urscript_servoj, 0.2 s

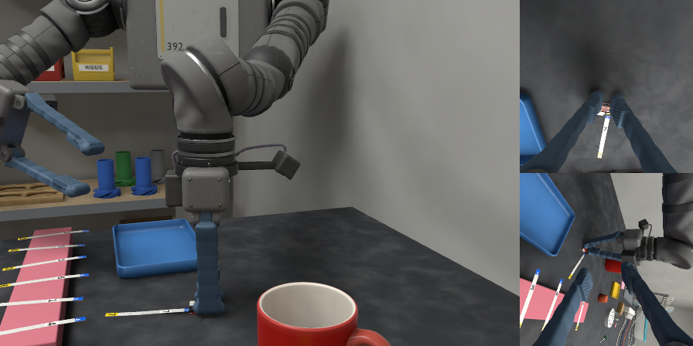R joints 33 44 -35 101 -101 56 -153, 595 -115 154, 39 83 -40, 10 39 91, 44. L joints 60 -17 1 33 132 116 67, 684 51 15, 0 0 -100, 100 3 0, 12. Camera 1211 85 278, -98 5 -21, 5 100 0
servoj([0.5701, 0.7626, -0.6058, 1.7625, -1.7568, 0.9761, -2.6662]) # right
rq_move(165) # right
servoj([1.0517, -0.2984, 0.0244, 0.5796, 2.3030, 2.0174, 1.1634]) # left
rq_move(231) # left

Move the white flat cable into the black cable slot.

servoj([1.0518, -0.2986, 0.0257, 0.5764, 2.3042, 2.0126, 1.1659]) # left
rq_move(206) # left
